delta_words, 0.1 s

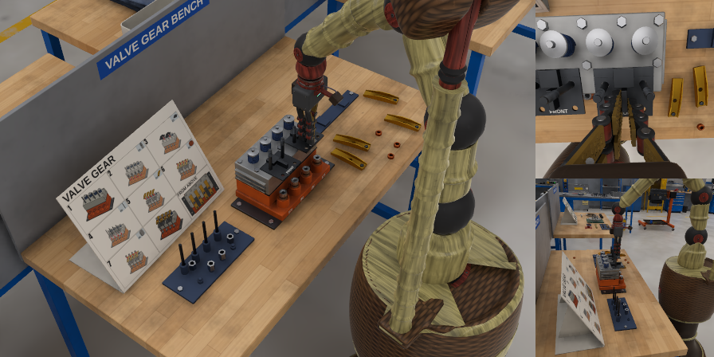R 82 1272 1380, 0 100 0, 59 0 81, 7. Base. Camera 1451, -2 72 69, 100 2 0

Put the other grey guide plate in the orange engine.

R down 11 tipaway 0 close 7 B500500500
